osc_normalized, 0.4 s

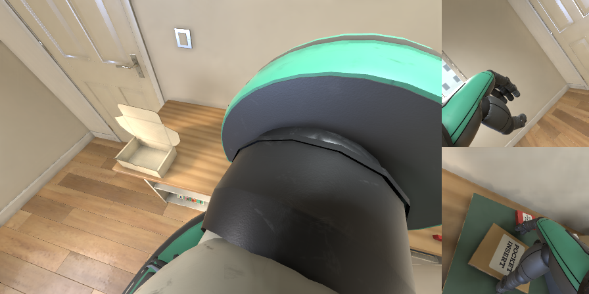R 227 -693 836, -1 -2 -100, -7 -100 2, 96, tips 15 -12 123, 24 106 124, 6 106 125, -10 40 66, -22 39 60. L 518 256 1017, 63 -10 -77, -76 12 -64, 34, tips 15 -22 124, 21 -71 125, 4 -72 125, -12 -72 122, -27 -74 109. Base. Head -58 52. Camera 44 -64 1459, 32 -52 -79, -85 -53 1

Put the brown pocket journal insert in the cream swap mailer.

[0.000, 0.001, -0.028, 0.000, 0.000, 0.000, -1.00, 0.000, 0.064, 0.004, 0.000, -0.033, 0.005, -0.001, -0.034, 0.002, 0.000, 0.000, 0.000, 0.000, 0.000, 0.000, 0.000, 0.000, 0.000, 0.000, 0.000, 0.000, 0.28, 0.000, 0.000, 0.000, 0.000, 0.000, 0.000, 0.000, 0.000, 0.000, 0.000, 0.000, 0.000, 0.000, 0.000, 0.000, 0.000, 0.000, 0.000, 0.000, 0.000]
